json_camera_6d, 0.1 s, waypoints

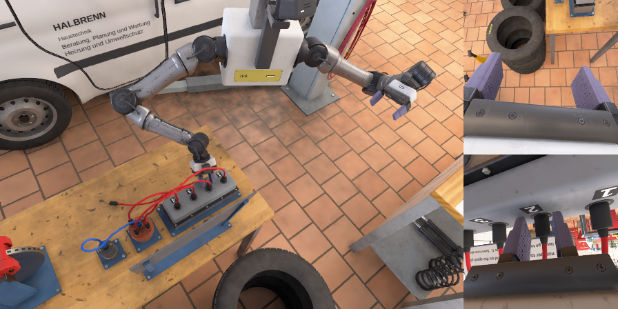R -103 113 1254, 16 90 40, 90 -30 32, 32. L 571 -173 1119, -70 70 12, -49 -60 63, 94. Camera 1263, 11 -53 -84
{"right": {"position": [-0.103, 0.113, 1.254], "rotation": [-0.404, -0.306, 0.862, 0.900, -0.299, 0.316], "gripper": 0.032}, "left": {"position": [0.571, -0.173, 1.119], "rotation": [-0.513, -0.384, -0.768, -0.493, -0.600, 0.630], "gripper": 0.094}}

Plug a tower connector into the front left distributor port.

{"right": {"position": [-0.132, 0.091, 1.258], "rotation": [-0.397, -0.305, 0.866, 0.902, -0.303, 0.307], "gripper": 0.032}, "left": {"position": [0.571, -0.173, 1.119], "rotation": [-0.513, -0.384, -0.768, -0.492, -0.601, 0.630], "gripper": 0.094}}
